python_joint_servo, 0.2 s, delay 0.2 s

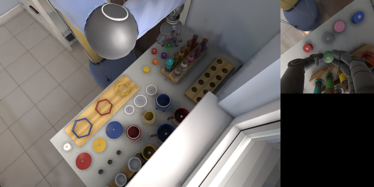R joints 89 12 -111 113 -71 -9 140, 569 72 849, 1 -1 -100, 65 76 0, 23, tips 0 -22 176, 15 22 178, -15 25 178. Torso joints 770. Base. Camera 866 -471 1655, -26 24 -94, 76 65 -4
arm.servo_j([1.556, 0.215, -1.938, 1.972, -1.241, -0.165, 2.442])
arm.gripper.move(0.023)
arm.move_thumb(0.000, -0.022, 0.176)
arm.move_index(0.015, 0.022, 0.178)
arm.move_middle(-0.015, 0.025, 0.178)
torso.move(0.770)
base.move(0.000, 0.000, 0.000)

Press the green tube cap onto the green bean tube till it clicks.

arm.servo_j([1.633, 0.233, -1.930, 1.986, -1.244, -0.086, 2.156])
arm.gripper.move(0.008)
arm.move_thumb(0.000, 0.016, 0.154)
arm.move_index(0.015, -0.009, 0.164)
arm.move_middle(-0.015, -0.008, 0.164)
torso.move(0.773)
